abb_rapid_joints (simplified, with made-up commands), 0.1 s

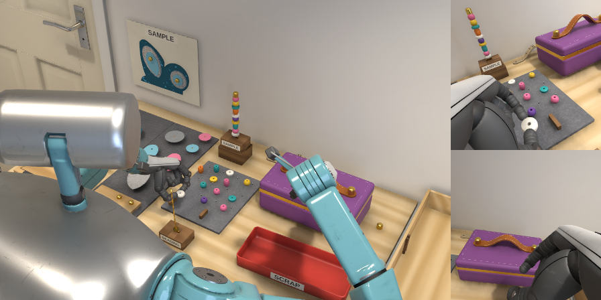R joints 65 58 -33 131 57 -87 86, 513 -216 221, 17 47 -87, 94 -34 0, 13, tips 15 27 124, 16 67 126, 6 44 74. L joints 33 22 -21 123 35 -85 43, 500 97 69, -4 -47 -88, -100 9 0, 8, tips 18 -31 106, 18 -62 108, 6 -44 67. Torso joints 227. Base. Camera -341 -551 1026, 68 41 -61, 52 -85 0
T_ROB_R: MoveAbsJ [65.1,57.9,-33.4,130.8,57.4,-87.2,85.5], v10, fine, tool0;
T_ROB_R: g_MoveTo 13.2;
T_ROB_R: Set_thumb [15.2,27.2,124.3];
T_ROB_R: Set_index [15.5,67.0,125.6];
T_ROB_R: Set_middle [6.3,43.7,73.9];
T_ROB_L: MoveAbsJ [33.0,21.9,-21.3,122.7,35.4,-85.1,43.4], v10, fine, tool0;
T_ROB_L: g_MoveTo 7.6;
T_ROB_L: Set_thumb [18.1,-30.8,106.5];
T_ROB_L: Set_index [18.2,-62.3,107.8];
T_ROB_L: Set_middle [6.2,-44.4,66.5];
Set_torso [226.7];
Set_base [0.0,0.0,0.0];

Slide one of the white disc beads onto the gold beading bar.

T_ROB_R: g_MoveTo 13.3;
T_ROB_R: Set_thumb [15.4,27.0,124.3];
T_ROB_R: Set_index [15.4,67.0,125.6];
T_ROB_R: Set_middle [6.2,43.8,74.1];
T_ROB_L: MoveAbsJ [37.9,23.1,-19.8,127.0,45.1,-92.0,41.8], v300, fine, tool0;
T_ROB_L: g_MoveTo 4.9;
T_ROB_L: Set_thumb [18.0,-32.0,105.2];
T_ROB_L: Set_index [18.8,-59.7,106.7];
T_ROB_L: Set_middle [6.2,-44.5,66.7];
